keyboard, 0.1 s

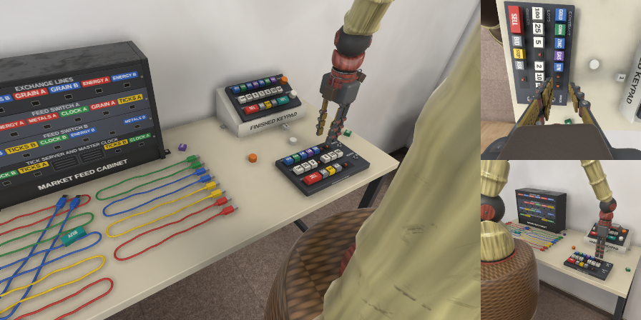R 280 488 711, 0 100 0, -59 0 81, 35. Base. Camera 570, 2 65 76, 100 -3 0

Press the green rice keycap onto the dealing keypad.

> d17 w16 q3 z2
